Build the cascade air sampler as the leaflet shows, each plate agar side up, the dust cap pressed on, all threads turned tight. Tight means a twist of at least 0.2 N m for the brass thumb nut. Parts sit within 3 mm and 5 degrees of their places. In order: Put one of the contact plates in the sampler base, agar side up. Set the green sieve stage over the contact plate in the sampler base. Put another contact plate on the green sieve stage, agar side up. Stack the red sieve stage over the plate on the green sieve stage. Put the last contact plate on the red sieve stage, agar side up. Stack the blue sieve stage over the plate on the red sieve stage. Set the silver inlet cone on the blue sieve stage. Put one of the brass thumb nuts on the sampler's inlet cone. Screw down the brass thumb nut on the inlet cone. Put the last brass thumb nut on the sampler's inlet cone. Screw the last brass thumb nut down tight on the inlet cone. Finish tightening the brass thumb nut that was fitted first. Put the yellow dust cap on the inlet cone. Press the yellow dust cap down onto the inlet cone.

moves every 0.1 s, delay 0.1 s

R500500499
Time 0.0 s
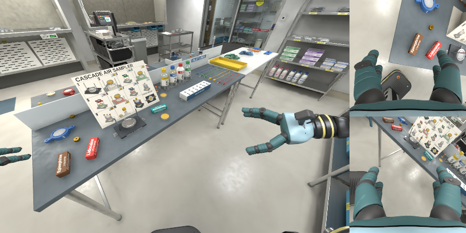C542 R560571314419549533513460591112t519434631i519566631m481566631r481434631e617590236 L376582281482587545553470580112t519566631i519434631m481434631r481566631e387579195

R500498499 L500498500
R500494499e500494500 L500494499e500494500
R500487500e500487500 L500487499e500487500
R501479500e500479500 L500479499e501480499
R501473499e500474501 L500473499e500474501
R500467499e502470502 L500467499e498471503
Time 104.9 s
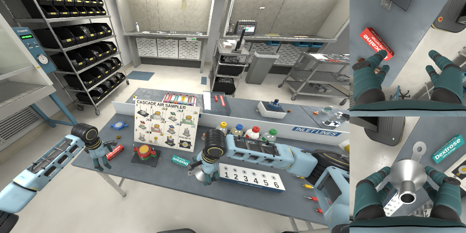C542 R531633306500600500459500591065t519459631i519541631m481540631r481460631e604579285 L408646326500600500531500405083t519549631i519451631m481450631r481550631e389591252

B531530477
B538537472
B544542469
B547545466
B550547464
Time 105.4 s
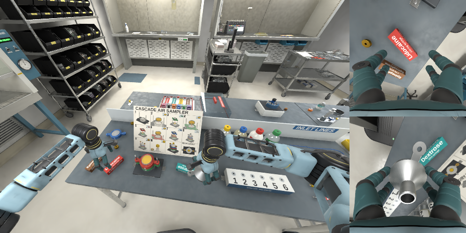C542 R531633306500600500459500591065t519459631i519541631m481540631r481460631e605579284 L408646326500600500531500405083t519549631i519451631m481450631r481550631e390591252

B551548463
B551548463
B548546464
B545543467
B541538471
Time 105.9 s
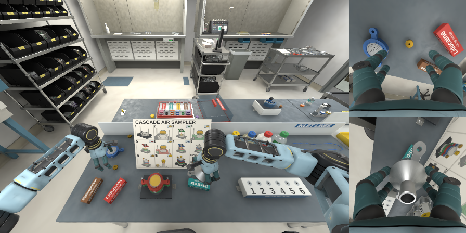C542 R532633306500600500459500591065t519459631i519541631m481540631r481460631e605579284 L409646326500600500531500405083t519549631i519451631m481450631r481550631e390591251

B535533475
B527527479
B519520485
B512511491
hold
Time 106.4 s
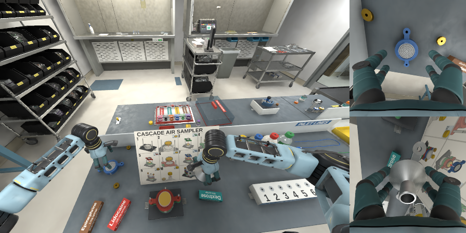C542 R532633305500600499459501591065t519459631i519541631m481540631r481460631e606579282 L409646325500600500531500405083t519549631i519451631m481450631r481550631e390591250

hold
hold
hold
hold
L497511498
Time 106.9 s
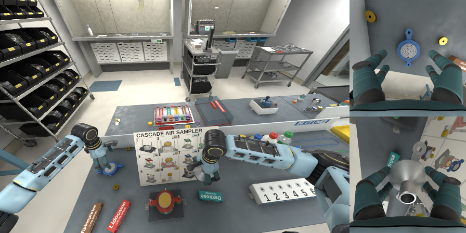C542 R531633306500600500459500591065t519459631i519541631m481540631r481460631e604579284 L408646326500600500531500405083t519549631i519451631m481450631r481550631e389591252

L497522496
L496535492
L496542492
L496543493
L497539496t500493500i500506500m500507500r500494500
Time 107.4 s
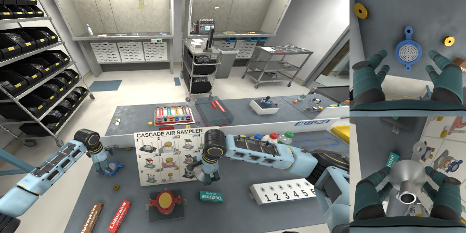C542 R532633306500600500459500591065t519459631i519541631m481540631r481460631e605579284 L407655324500600500531500405083t519549631i519451631m481450631r481550631e391593250

L499530498t500497500i500503500m500505500r500496500
L500522498t500488500i500517500m500518500r500482500
L501512498t500495500i500505500m500506500r500495500
Lt500495500i500504500m500500501r500495500
Lt500492499i500511499m500513499r500488499
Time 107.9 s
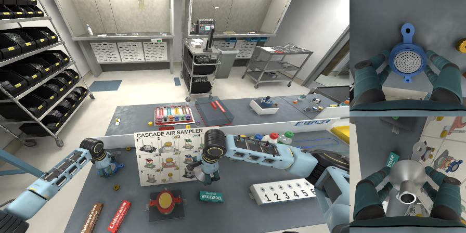C542 R532633306500600500459500591065t519459631i519541631m481540631r481460631e605579284 L407668324500600500531500405068t519542631i519458631m481458631r481542631e393597249

L500501499t500482498i500528495m500530495r500471495
Lt500473494i500543488m500545487r500458488
Lt500475496i500539490m500541489r500462490
Lt499480497i500533493m500534492r500467493
Lt499484499i500526496m500527495r500474496
Lt499488499i500521498m500523497r500478497
Lt499489500i500518498m500520498r500482498
L500494499t499490500i500517499m500518499r500483499
L501483499m500519498
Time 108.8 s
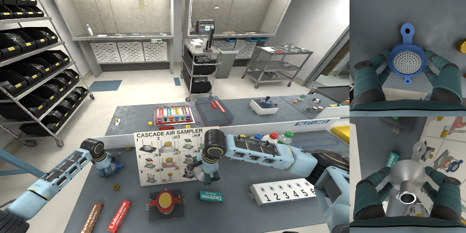C542 R531633306500600500459500591065t519459631i519541631m481540631r481460631e605579284 L407668324500600500531500405065t519540631i519459631m481459631r481540631e393597250

L506468496t499487499i500520498m500522497r500479498
L515454491500501500500t500484498i500524496m500526495r500475496
L524443485500502500500t500483498i500527496m500528495r500473495
L532437479500504500500
L538435476500504500500t499484498i500525496m500526495r500474495
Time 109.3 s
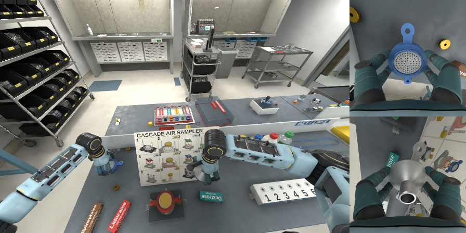C542 R532633306500600500459500591065t519459631i519541631m481540631r481460631e605579284 L412653321500600500530500405065t519540631i519459631m481459631r481540631e390594247

L543437473499505499500t499485498i500524496m500525496r500476496
L547443470499505499500t499486499i500523497m500524497
L553452466499505499500i500522497m500523497r500478497e498490511
L559464462499505500500t499487499i500521498e498487516
L564477459499505500500m500522497e501487521
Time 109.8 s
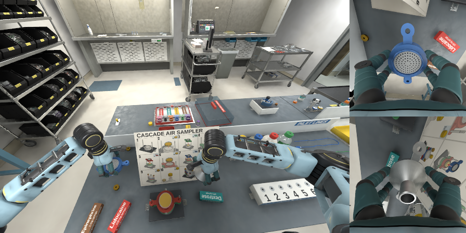C542 R532633306500600500459500591065t519459631i519541631m481540631r481460631e605579284 L430630310500600501523501403065t519540631i519459631m481459631r481540631e387590247

L567487457499504500500i500522497m500523497e507492526
L569494457499504499500t499486499r501477497e513495531
L569497456499504499500i501523497m501524497e520497537
L569498456499505499500e526494544
L564502458499505499500e530493545
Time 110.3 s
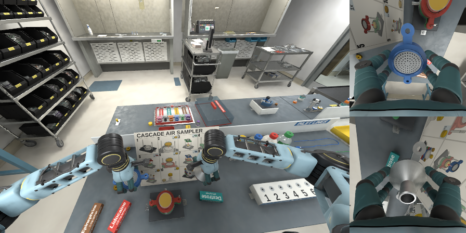C542 R532633306500600500459500591065t519459631i519541631m481540631r481460631e605579284 L458626294500600501518501402065t519540631i519459631m481459631r481540631e390587258

L557508463499505499500e533499538
L542515471m501525496e529506524
L526520482500503499500
L512519491500502499500
L503512496
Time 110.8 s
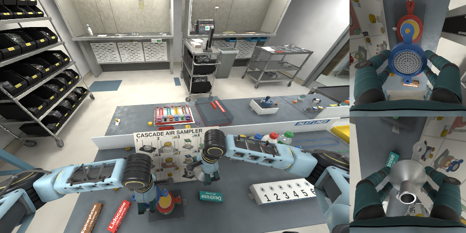C542 R531633306500600500459500591065t519459631i519541631m481540631r481460631e604579284 L476631282500600500512500401065t519540631i519459631m481459631r481540631e401587271

L500505498
hold
hold
hold
hold
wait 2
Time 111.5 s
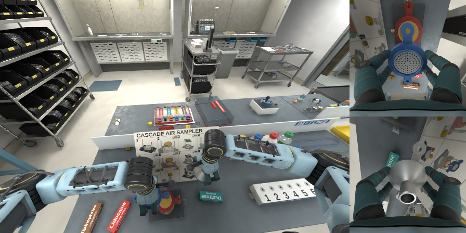C542 R531633306500600500459500591065t519459631i519541631m481540631r481460631e605579284 L477633282500600500511500401065t519540631i519459631m481459631r481540631e402589271

hold
L499500498
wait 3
L511500500
L523502500
L533504501
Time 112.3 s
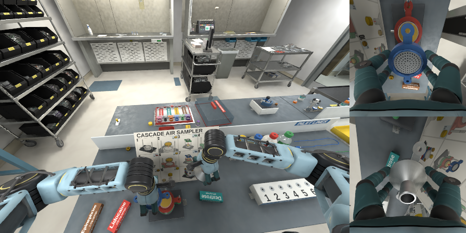C542 R532633306500600500459500591065t519459631i519541631m481540631r481460631e605579284 L478634282500600500511500401065t519540631i519459631m481459631r481540631e402589271

L535506501
L526508501
L514510500
L504511499
L499511498
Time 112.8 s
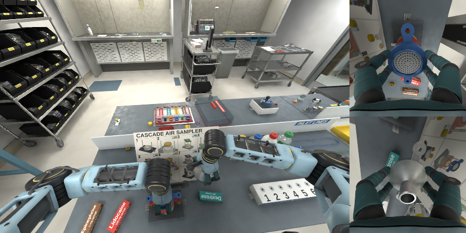C542 R531633306500600500459500591065t519459631i519541631m481540631r481460631e604579284 L489637282500600500511500401065t519540631i519459631m481459631r481540631e413593276

L498514499
L499518499
L499522499
L499521498
L498517498
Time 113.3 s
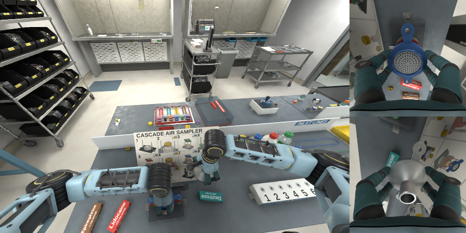C542 R531633306500600500459500591065t519459631i519541631m481540631r481460631e604579284 L489644282500600500511500401065t519540631i519459631m481459631r481540631e413595274

L499513498t500489499i501518498m501519498r501482498
Lt500496500i500506500m500506500r500494500
Lt500501500i500499500m500499500r500501500
Lt500503500i500497500m500497500r500503500
Lt500505500i500495500m500495500r500505500
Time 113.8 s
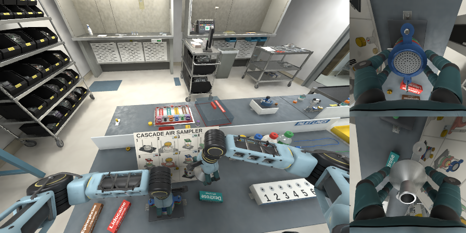C542 R531633306500600500459500591065t519459631i519541631m481540631r481460631e604579284 L489648282500600500511500401068t519541631i519457631m481457631r481542631e413596273

L499500499t499509500i500492500m500492500r500508500
Lm500494500
Lt499504500i500497500m500497500r500504500
hold
Lt500499500
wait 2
L499488499
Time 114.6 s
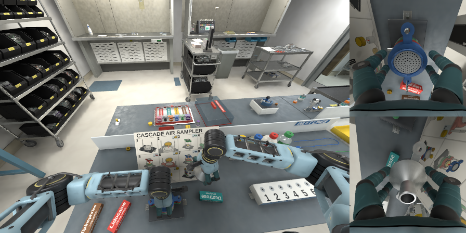C542 R531633306500600500459500591065t519459631i519541631m481540631r481460631e605579284 L489648282500600500511500401083t518549631i519450631m481451631r481549631e413596273

L497475499t500493500i500505500m500505500r500495500e498491507
L487463501501504500500t500487500i500511500m500511500r500488500e488483507
R498499498 L473461503501510500500t500487500i500511500m500511500
R490500493 L452471507502518501500t500488500i500511500m500511500r500489500
R479501487500499500500 L435484510503525501500t500488500i500511500m500511500r500488500
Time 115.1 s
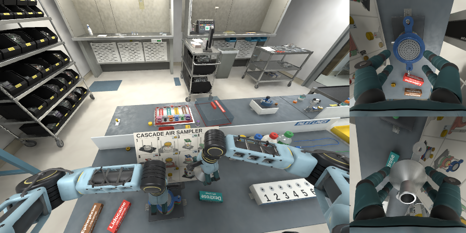C542 R531633306500600500459500591065t519459631i519541631m481540631r481460631e604579284 L484637283501600501505501400062t518537631i519460631m481460631r481539631e409592274

R465502479 L425494514504529502500t500488500i500512500m500512500r500488500
R454502474500498500500 L421499519504531502500t500488500i500512500m500512500r500488500
R450502471500498500500 L424500527504532503500t500495500i500512500m500512500r500488500
R451502471500498500500 L428500535504532504500t500495500i500506500m500506500r500494500
R460502475 L434499544504532504500i500506500m500506500r500495500
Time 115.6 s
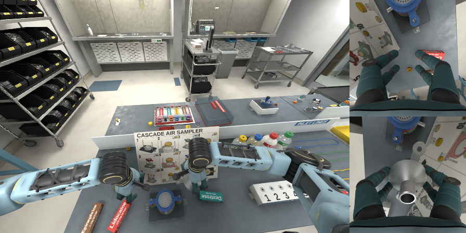C542 R516634297500600500457500590065t519459631i519541631m481540631r481460631e594585290 L455635291500600506464506407031t518522631i519475631m481476631r481523631e386578260

R470502481 L440500552504532504500t500496499i500505498m500505498r500495498
R483501488500499501500 L447504558504532504500t500491498i500513496m500514496r500486496
L453508563505532505500t500501500i500501500m500501500r500499500
L462516566505533506500t500502501
L471523568505533506500e515507528
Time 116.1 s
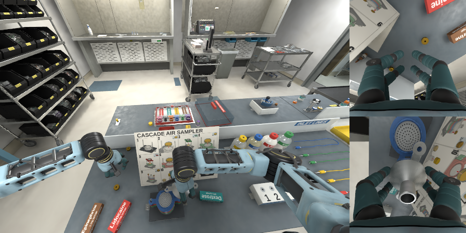C542 R507635291500600500456500590065t519459631i519541631m481540631r481460631e582590293 L431637314500599512427508432017t518517630i519484630m481484630r481515630e380569252

L481531569505532506500e523511537
L488535569505531506500
L494535564505529506500r500501500
L497532556504526506500
L499526544504521505500
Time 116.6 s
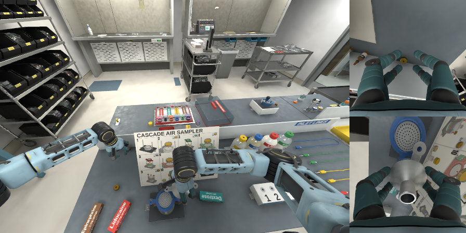C542 R506635291500600499456500590065t519459631i519541631m481540631r481460631e582590293 L423650341499599517405504470024t518520631i519480631m481480631r481520631e388574265

L500519532503515504500
L501511518503509503500
R500499499 L502505508
hold
hold
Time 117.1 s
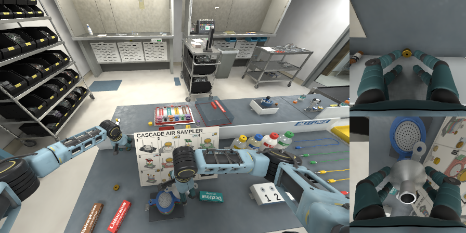C542 R506635291500600499456500590065t519459631i519541631m481540631r481460631e582590293 L422656352498598520401500487024t518520631i519480631m481480631r481520631e397578273

hold
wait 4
R502500499 L502499499
hold
hold
R502499499
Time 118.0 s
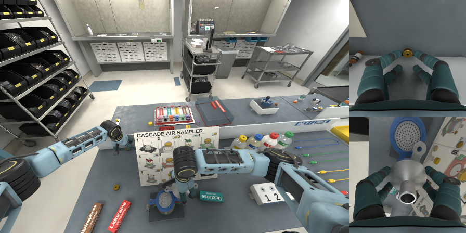C542 R507635291500600499456500590065t519459631i519541631m481540631r481460631e583590293 L422656352498598521401500487024t518520631i519480631m481480631r481520631e397578273

hold
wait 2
R491500494
R480501489
R467502483
R460503480e458509507
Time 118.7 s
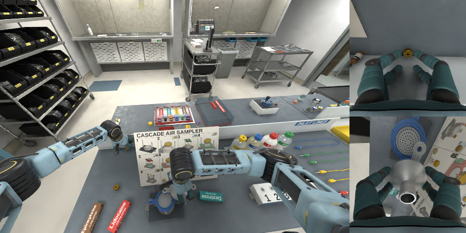C542 R503635289500600499456500590065t519459631i519541631m481540631r481460631e580591293 L422656352498598521401500487024t518520631i519480631m481480631r481520631e397578273

R461504481500501501500e460507505
R469506484
R481508490
R492510494
R499510498
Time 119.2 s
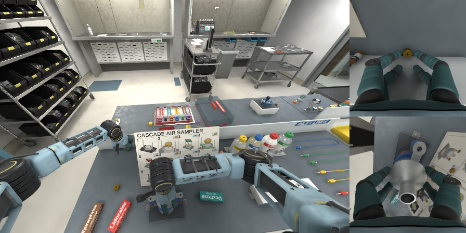C542 R490638283500600499457501590065t519459631i519541631m481540631r481460631e566594294 L423656353498598521401500487024t518520631i519480631m481480631r481520631e398578273

R501509499
R501510499
R501511499
R501510499
R501509499t500512499i500480497m500480497r500521498
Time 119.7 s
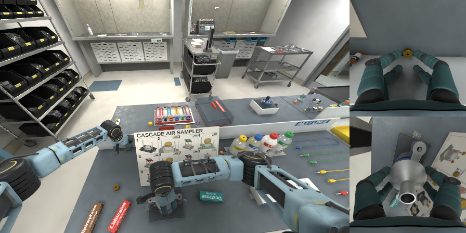C542 R490642283499600499457500590065t519459631i519541631m481540631r481460631e566596293 L423656353498598521401500487024t518520631i519480631m481480631r481520631e397578273

Rt500504500i500493500m500493500r500507500
Rt500499500i500501500m500501500r500499500
Rt500497500i500503500m500503500r500497500
Rt500495500i500505500m500505500r500495500
R501500499t499492500i500508500m500508500r500492500
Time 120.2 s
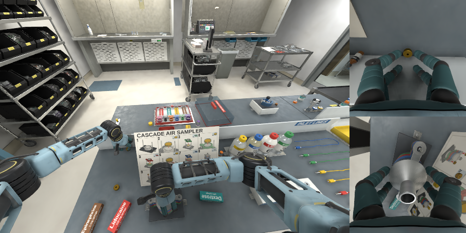C542 R490644283499600499457500590071t519457631i519543631m481543631r481457631e566596293 L422656353498598521401500487024t518520631i519480631m481480631r481520631e397578273

Rt499494500
Rt500497500i500503500m500504500r500496500
hold
hold
R501488499 L507509499
R501474499 L513519499
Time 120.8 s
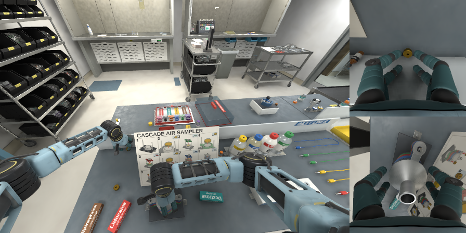C542 R490644283499600499457500590083t519450631i519549631m481549631r481451631e566596293 L423656353498598521401500487024t518520631i519480631m481480631r481520631e397578273

R501456502501502501500e496476518 L516525499
R501444508503504501500e496457529 L515524499500501501500
R501438521506512504500e500444532 L510520499
R500437535510520507500e506449525 L505515498
R500438545512526511500e514453518 L501508493
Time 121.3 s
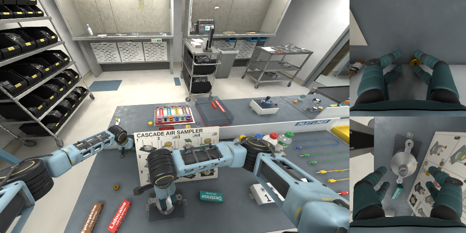C542 R490625287496600504464495593083t519450631i519549631m481549631r481451631e565585300 L427666353497598520401500488024t518520631i519480631m481480631r481520631e402582275

R500439550514529513500e516456513 L500503487
R500440552514529515500e516461509 L499503481
R500440554513529516500 L499502480
R500441554512529518500 L498501480r500502501
R503442554512529519500 L498500481
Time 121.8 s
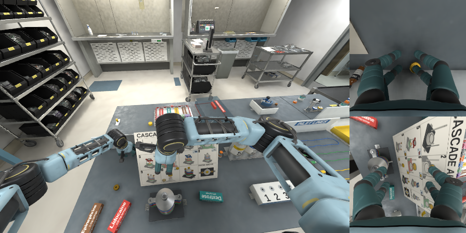C542 R489600308483595525506475597083t519450631i519549631m481549631r481451631e570568306 L427667348497598521401499488024t518520631i519480631m481480631r481519630e400582273

R511446555511529522500 L499499486r500502501
R522452556511529525500 L500499491r500501500
R538464555511529527500 L501499496
R551477553510528527500
R562488549509526528500
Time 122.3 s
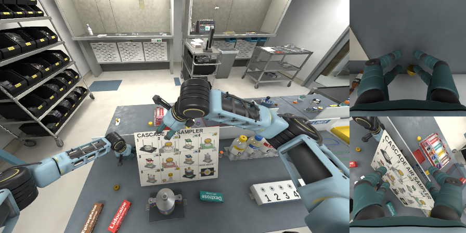C542 R496580332468582548553473581083t519450631i519549631m481549631r481451631e581564304 L427667343497598521401500488024t518520631i519480631m481480631r481521631e396582269

R566496546508524527500
R564500540507521526500
R558501535505517523500 Lr500499500
R546501527504513519500
R534500520503509514500
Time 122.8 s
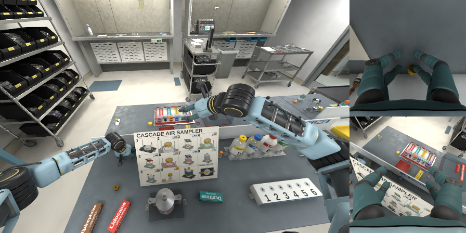C542 R520578351459563566581493558083t519450631i519549631m481549631r481451631e606570287 L427667343497598521401500488024t518520631i519480631m481480631r481520631e396582269

R520500512502506508500
hold
hold
hold
hold
hold
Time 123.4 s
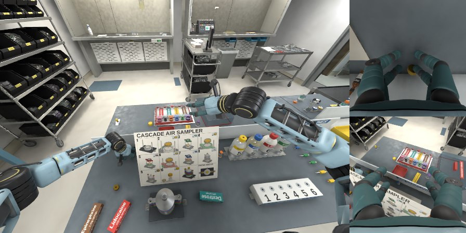C542 R527578355458558570585500552083t519450631i519549631m481549631r481451631e612570279 L427667343497598521401500488024t518520631i519480631m481480631r481520631e396582270

hold
hold
R499499498 L499500499
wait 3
L500499499
hold
L500497499
L499489500
L498479502498499499500
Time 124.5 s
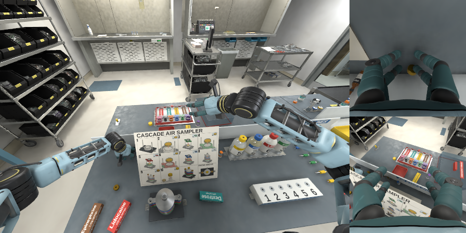C542 R526578355458558570585500552083t519450631i519549631m481549631r481451631e612570279 L426667343497598521401500488024t518520631i519480631m481480631r481520631e396582269

L491472508492498499500
L485471514486496498500
L484476516483496497500
L487482514485496497500
L493489509490498498500
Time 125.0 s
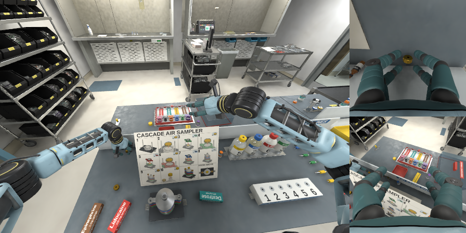C542 R526578355458558570585499552083t519450631i519549631m481549631r481451631e612570280 L423658347499600509401500485024t518520631i519480631m481480631r481520631e398579274

hold
L499497500
hold
hold
hold
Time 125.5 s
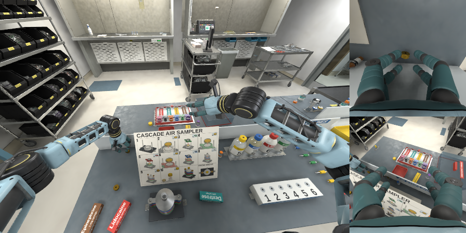C542 R526578355458558570585500552083t519450631i519549631m481549631r481451631e612570279 L421655349501600500401501483024t518520631i519480631m481480631r481520631e402578278

hold
L501500499506501501500t500507500i500494500m500493500r500507500
L501501498513501502500
L501502498520502503500e474498478
L501502497525503503500i500497500
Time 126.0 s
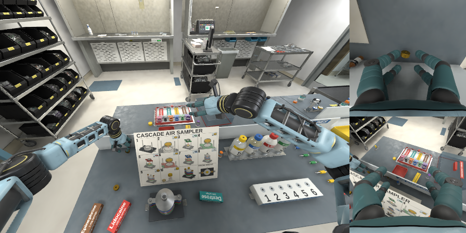C542 R526578355458558570585500552083t519450631i519549631m481549631r481451631e612570279 L421656349499600505401500484032t518524631i519476631m481476631r481524631e400578276

L502502497528504502500
L503502498529505502500
L504502499530505502500
L504503499530505502500
L504503498530504502500
